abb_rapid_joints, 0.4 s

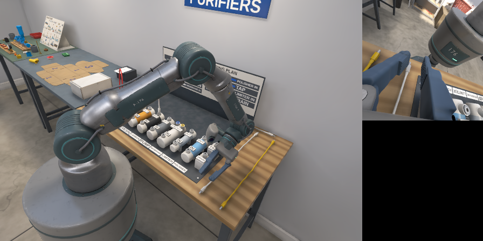R joints 11 56 90 -18 91 -24, 414 -154 81, -84 -14 -52, -27 94 20, 30. Torso joints 186. Base. Camera 14 -581 727, 45 68 -57, 85 -53 4
MoveAbsJ [11.4,56.3,89.8,-17.6,90.8,-24.5], vmax, fine, tool0;
g_MoveTo 29.6;
Set_torso [186.3];
Set_base [0.0,0.0,0.0];

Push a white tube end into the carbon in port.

MoveAbsJ [12.2,59.9,88.5,-18.3,89.0,-25.1], vmax, fine, tool0;
Set_base [0.1,0.0,0.0];
